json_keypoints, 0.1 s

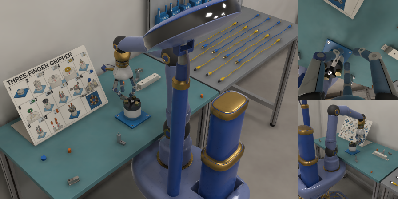R 406 -28 95, 0 0 -100, -3 -100 0, 37, tips 0 -22 147, 18 11 146, -32 14 149. Base. Camera -679 967 1170, 54 -58 -61, -73 -68 1
{"arm": {"points": [406.0, -28.2, 214.9, 406.4, 0.0, 94.9, 404.7, -56.5, 94.9], "thumb": [0.0, -22.5, 146.5], "index": [18.5, 10.6, 146.3], "middle": [-32.1, 14.2, 148.8]}, "base": [0.0, 0.0, 0.000]}

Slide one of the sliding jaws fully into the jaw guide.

{"arm": {"points": [395.8, -29.1, 214.8, 396.4, -5.2, 94.8, 395.0, -53.6, 94.9], "thumb": [0.0, -21.8, 146.2], "index": [18.8, 10.7, 146.4], "middle": [-20.4, 10.8, 146.6]}, "base": [0.2, 0.0, 0.000]}
